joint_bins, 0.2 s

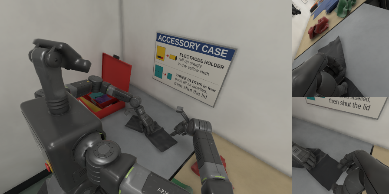R joints 86 79 -81 116 98 -52 41, 428 -252 993, -18 52 -84, 98 12 -14, 40, tips 15 20 124, 21 74 126, 4 74 125, -13 75 122, -28 77 109. L joints 81 24 -99 88 100 -42 -34, 446 -33 815, 0 -2 -100, -1 100 -2, 32, tips 16 -30 122, 21 -76 125, 4 -78 125, -13 -78 122, -28 -80 109. Torso joints 278. Base. Camera -89 -469 1559, 64 53 -55, 67 -74 5

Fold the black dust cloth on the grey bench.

128 128 128 128 128 128 128 105 128 128 128 128 128 128 128 128 128 128 128 128 128 128 128 128 128 128 128 128 128 128 86 127 134 129 128 125 128 128 127 129 128 127 128 128 128 128 128 128 128 128
